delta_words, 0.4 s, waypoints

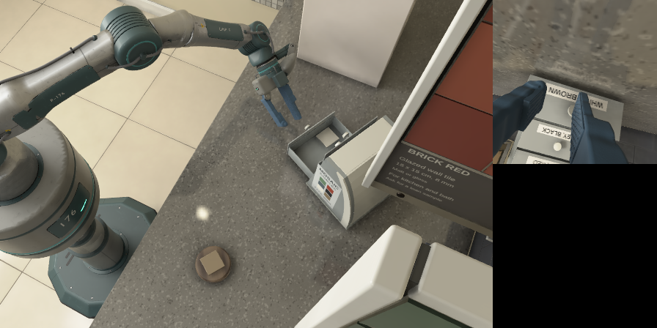R 115 1137 656, 48 57 -67, 80 2 60, 34. Camera 1186, -2 91 41, 100 2 0

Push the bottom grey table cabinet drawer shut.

R right 25 down 9 away 7 tipright 1
